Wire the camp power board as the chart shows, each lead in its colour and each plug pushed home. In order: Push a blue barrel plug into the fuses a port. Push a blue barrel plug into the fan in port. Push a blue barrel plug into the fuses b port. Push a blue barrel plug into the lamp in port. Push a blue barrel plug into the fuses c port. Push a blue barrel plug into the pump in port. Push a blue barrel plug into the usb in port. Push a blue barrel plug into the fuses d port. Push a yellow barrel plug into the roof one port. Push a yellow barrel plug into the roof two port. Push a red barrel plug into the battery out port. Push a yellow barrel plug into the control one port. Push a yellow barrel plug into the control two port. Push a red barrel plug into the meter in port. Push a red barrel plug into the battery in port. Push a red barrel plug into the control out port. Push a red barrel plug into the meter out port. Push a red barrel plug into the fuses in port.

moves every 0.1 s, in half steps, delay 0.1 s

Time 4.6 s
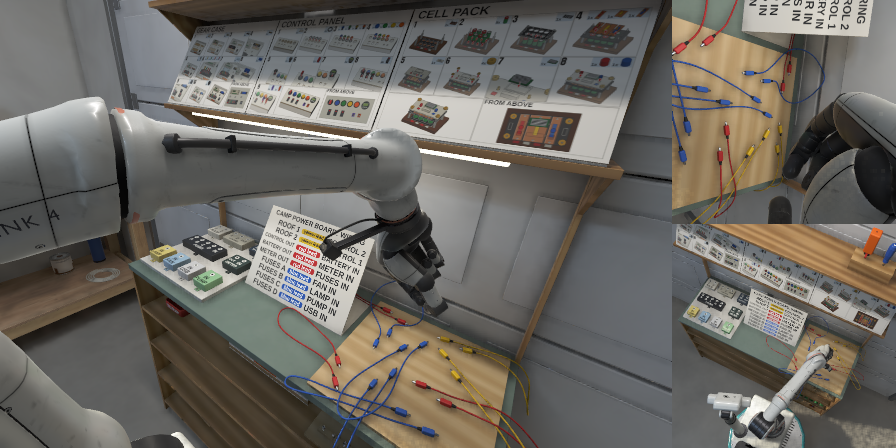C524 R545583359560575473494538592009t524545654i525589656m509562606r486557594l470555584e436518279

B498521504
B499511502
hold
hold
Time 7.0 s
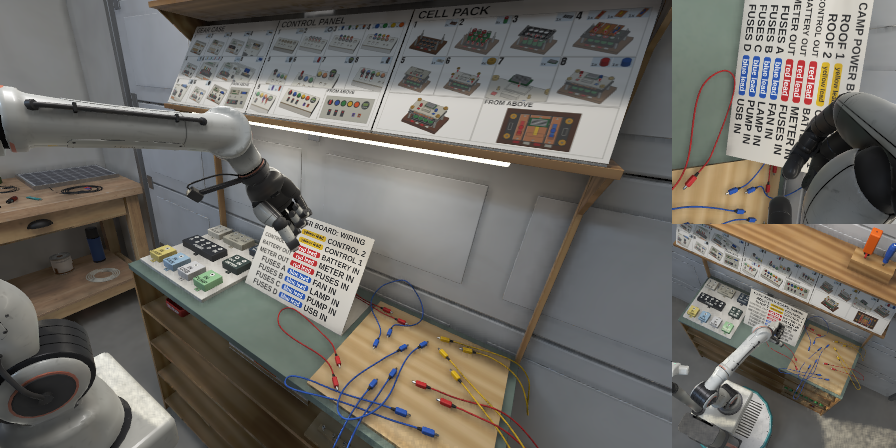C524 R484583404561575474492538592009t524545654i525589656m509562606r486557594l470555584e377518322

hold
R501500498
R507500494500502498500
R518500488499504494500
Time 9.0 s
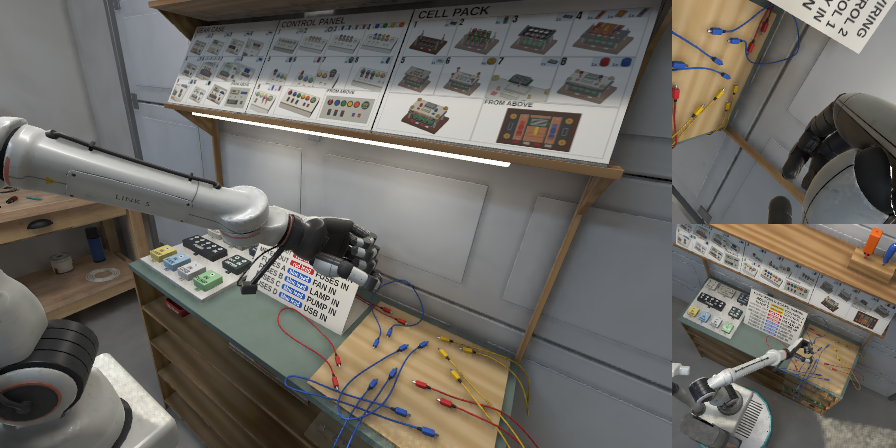C524 R529582373591525466524535590009t524545654i525589656m509562606r486557594l470555584e374518328

R479548507491472504500
R473554508490474509500
R469558507491478512500
R468558503493480514500
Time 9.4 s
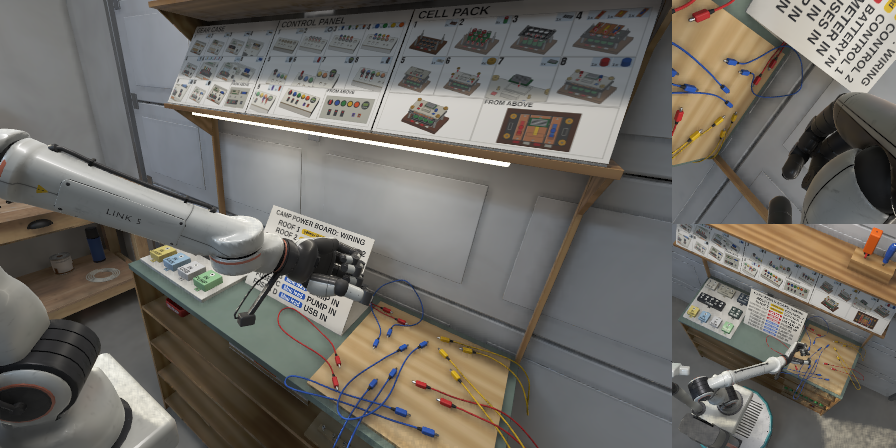C524 R525592375595525484504542591009t524545654i525589656m509562606r486557594l470555584e373518330

R469552499493482514500
R470546497493486512500
R477536497494490512500
R483526498496494509500
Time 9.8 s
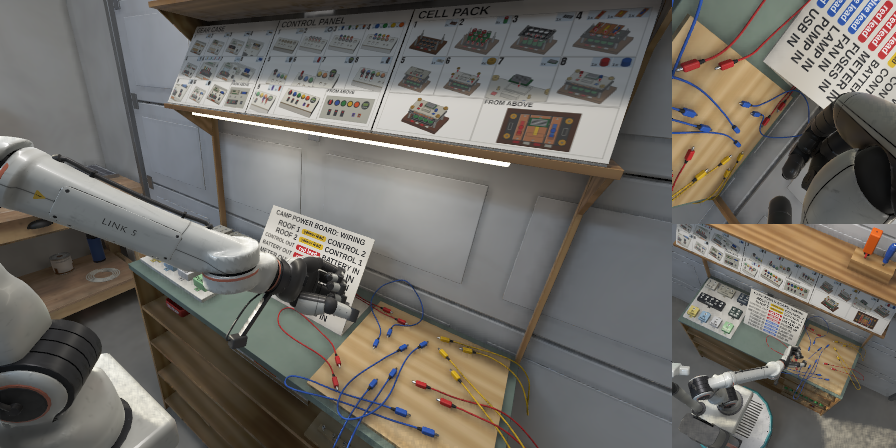C524 R517604376594533496487547587009t524545654i525589656m509562606r486557594l470555584e372518331

R491514498
R498504499500500502500
R500500500500500502500
hold
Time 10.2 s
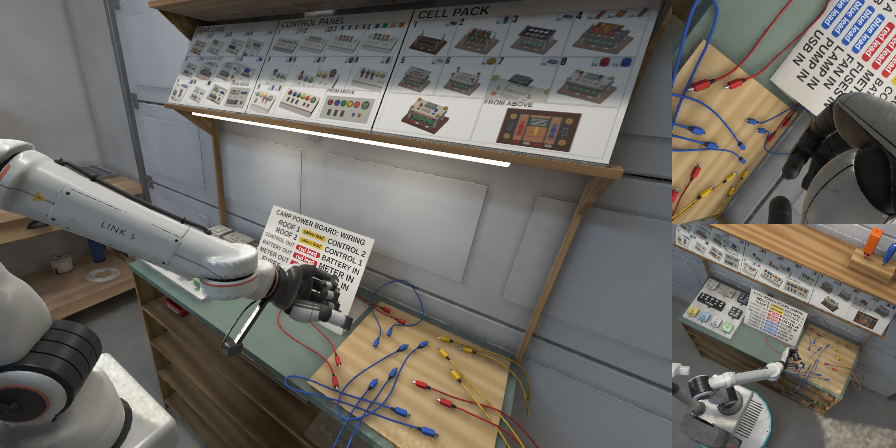C524 R515608376593537498483548586009t524545654i525589656m509562606r486557594l470555584e373518332

hold
R523506511506498509500
R546514522512496518500
R566522530516496523500
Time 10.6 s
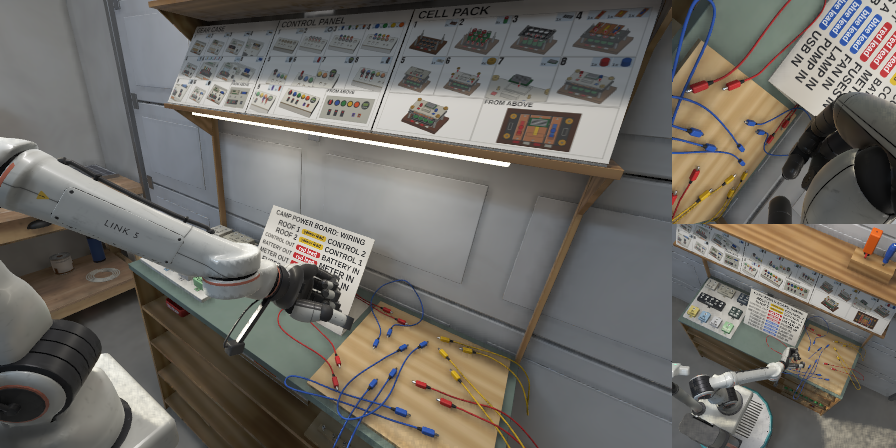C524 R516609377592539499481546587009t524545654i525589656m509562606r486557594l470555584e376517332

R574526536518494527500
R578528537519492528500
R580528537518490527500
R578526537516490525500
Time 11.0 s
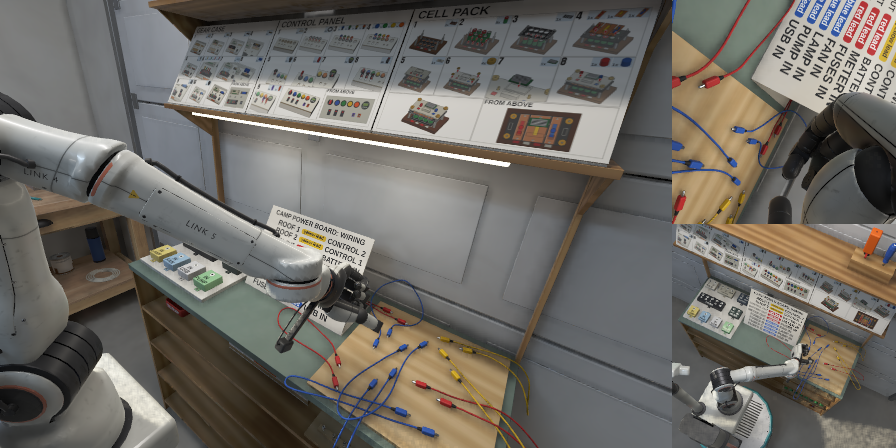C524 R531615385582557509469530590009t524545654i525589656m509562606r486557594l470555584e402516337

R576526536516490523500
R574526534515490519500
R571526533512488518500
R567524534510488516500
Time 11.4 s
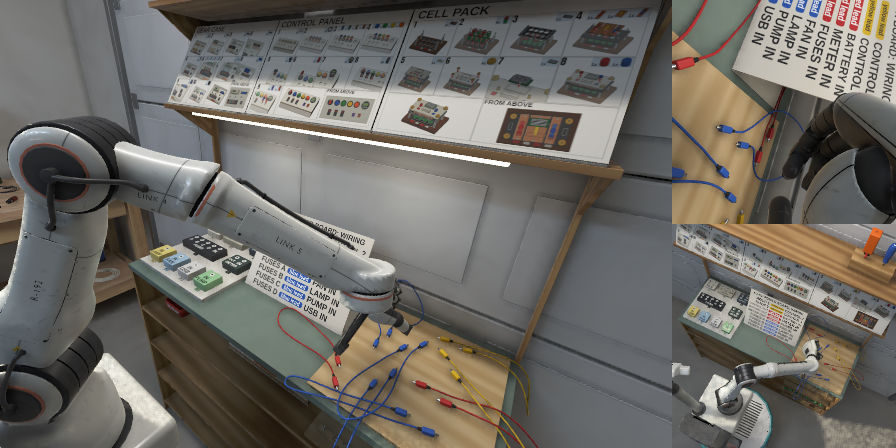C524 R548622394568570521458514590009t524545654i525589656m509562606r486557594l470555584e429524341

R565522532509488514500
R561522531507488511500
R558522528506488507500
R551520527503490505500
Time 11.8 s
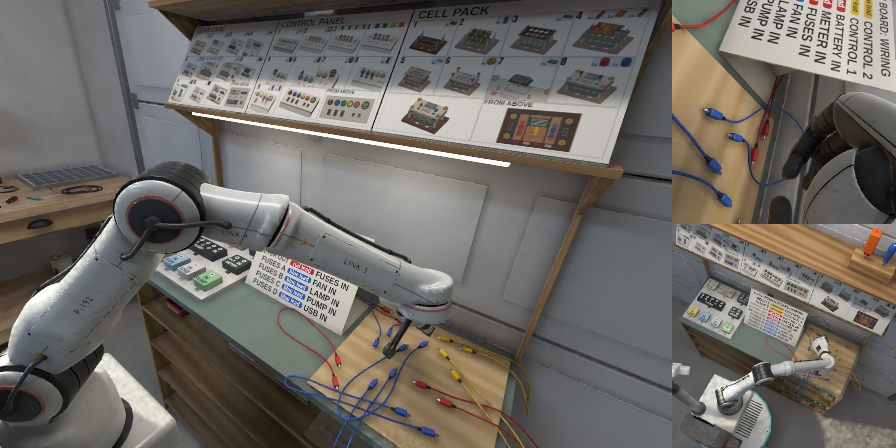C524 R562628402557577531449503586009t524545654i525589656m509562606r486557594l470555584e450538343

R547518524503490503500
R540514522502492501500
R528510516500494500500
R514504509
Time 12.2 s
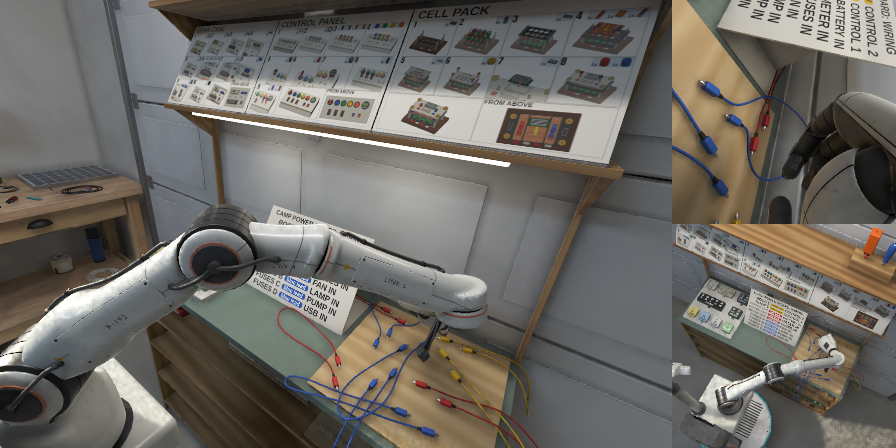C524 R572633408550579536442500581009t524545654i525589656m509562606r486557594l470555584e464553346

hold
hold
hold
hold
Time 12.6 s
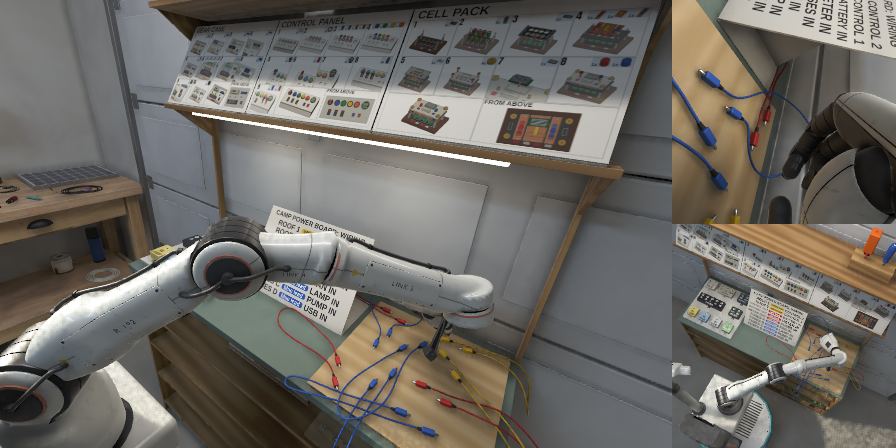C524 R574634409550579536441500581009t524545654i525589656m509562606r486557594l470555584e466556347

hold
R496494499
hold
hold
hold
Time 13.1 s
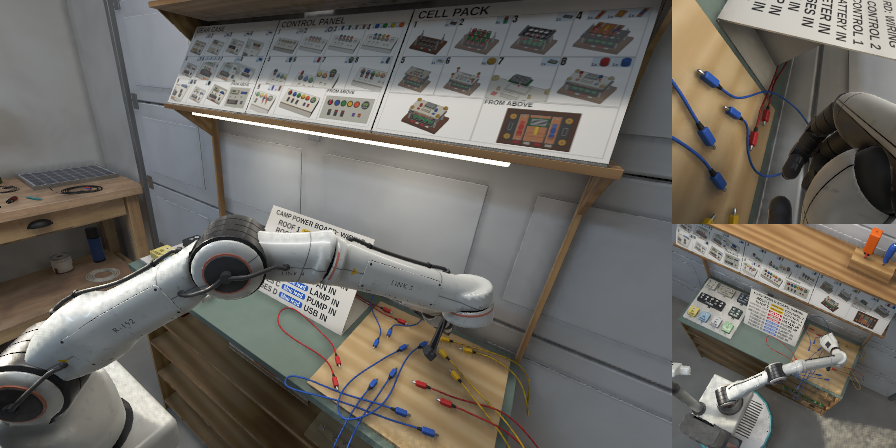C524 R574633409550578537441500581009t524545654i525589656m509562606r486557594l470555584e465555346

R497508503505498497500
R497520505510498491500
R499532504512498489500
R499534506513500487500
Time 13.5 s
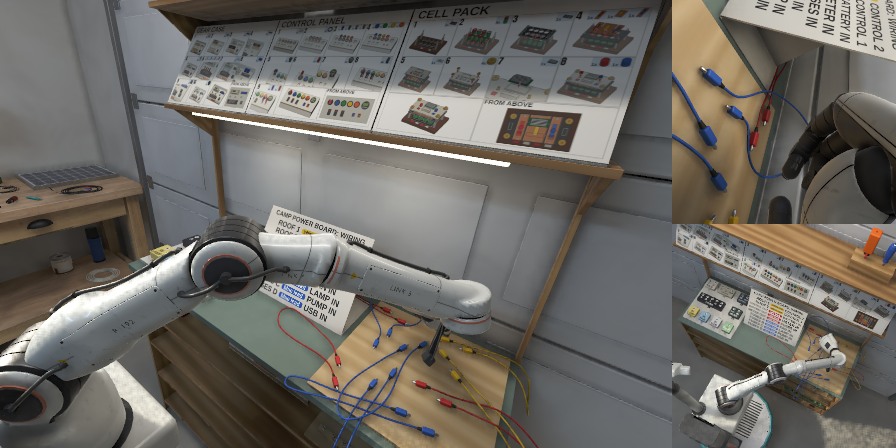C524 R574636410552576540440499580009t524545654i525589656m509562606r486557594l470555584e465555346

R498538509513500485500
R496538509512500483500
R496538507510502483500
R497538505507504484500
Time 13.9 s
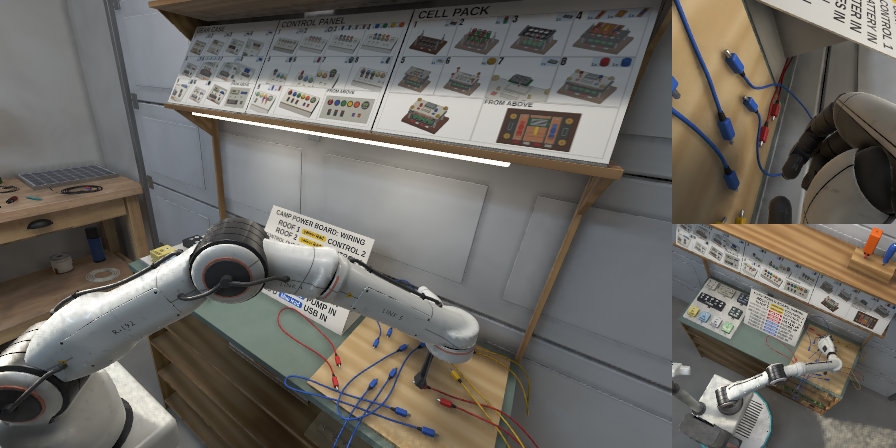C524 R575644412560565547440498580009t524545654i525589656m509562606r486557594l470555584e466556345

R497542505504504489500
R497544505503502493500
R497538503
R498526500
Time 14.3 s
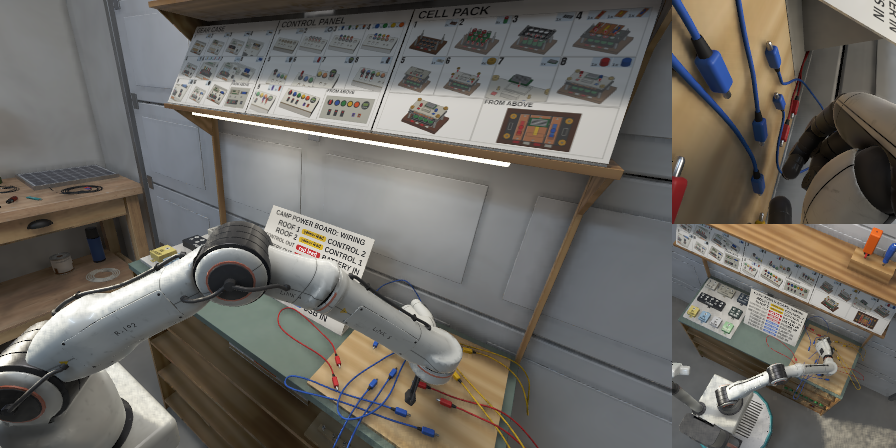C524 R575653413566558548442499581009t524545654i525589656m509562606r486557594l470555584e467558346

R498512499
R496502499
hold
hold
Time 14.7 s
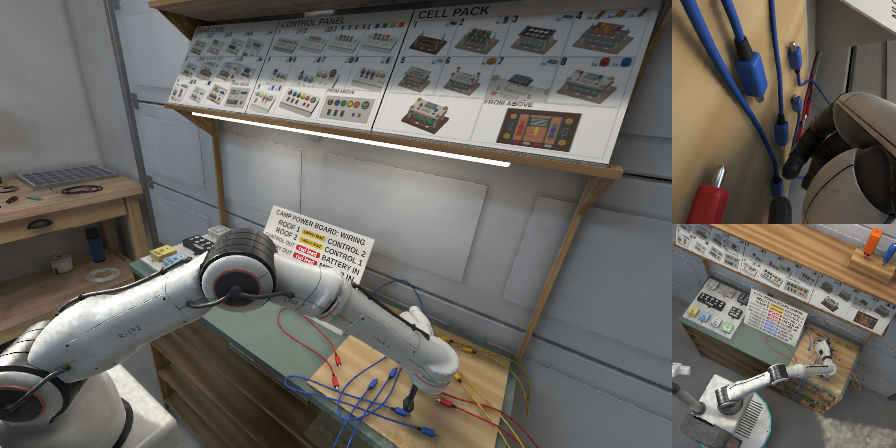C524 R575657414566558548442499581009t524545654i525589656m509562606r486557594l470555584e469560346

R498498500
R498502500
R498506499
R498506499
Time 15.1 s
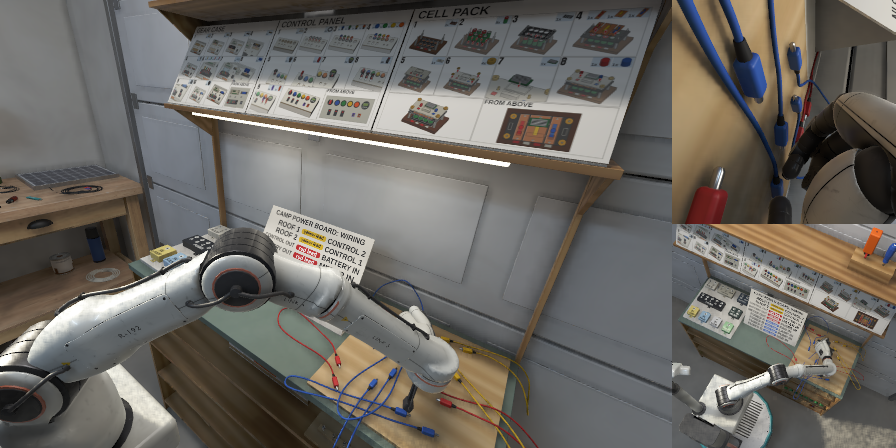C524 R575658414566558548442500581009t524545654i525589656m509562606r486557594l470555584e469561346

R498506499
R498508500
R498496500
Rt501502500i500497500m500500498r500501498l501500499
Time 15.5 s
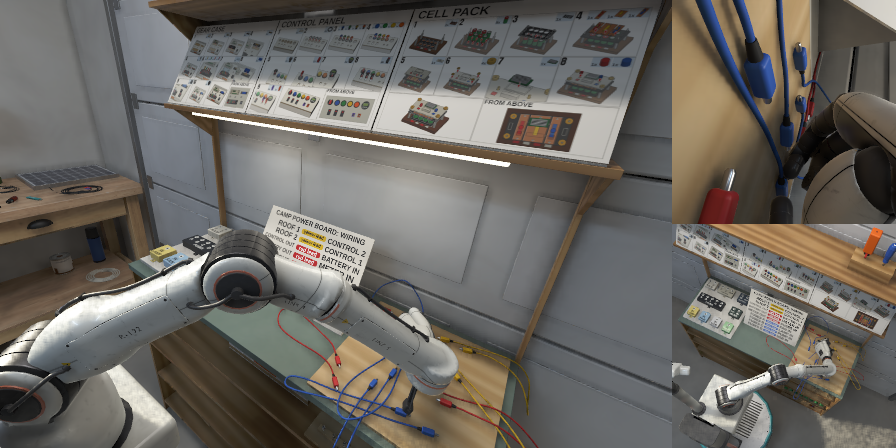C524 R576659414566558548442500581009t523545654i525589656m509562606r486557594l470555584e469561346

Rt501504499i501495499m500499495r500500496l501501496
Rt501505498i501495498r500500496
R496498499t501504499i501496499m500500495r500500496l501501496
Rm500500495r499500496l501501497
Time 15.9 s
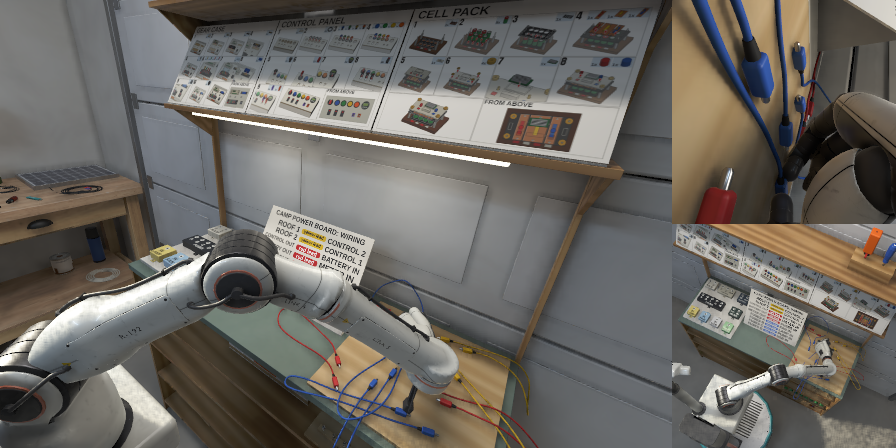C524 R576659414566558548442500581003t524548653i526585655m509561601r486557590l470556581e469561346

Rt500499502i500500502m500501505r499500505l500499505
Rt500502502i500498502
Ri500497502l500499505
Rt500504501i500496501
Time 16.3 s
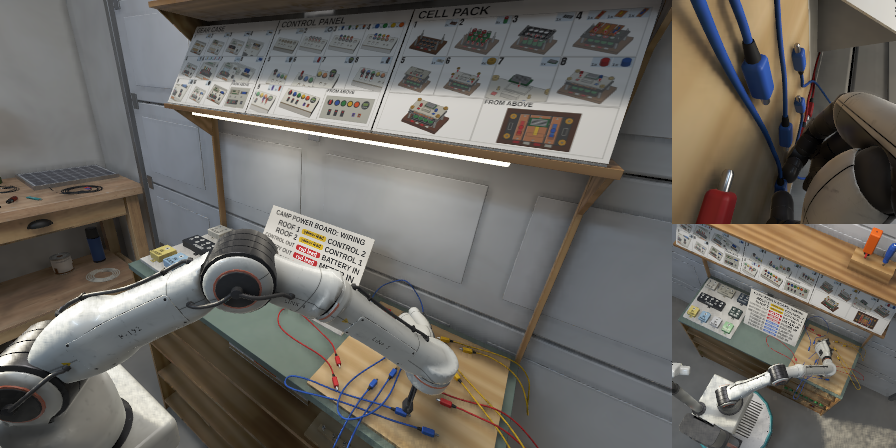C524 R575658413566558548442500581001t524550654i526583656m509561603r486557593l470556584e469561346

Rt500502499i500498499r500500499
Rt501506496i501494496m500500497r500501496l500500497
Rt502510494i502490494m500500495r500500496l501500496
Rt502511495i502489494r500500496l501501496
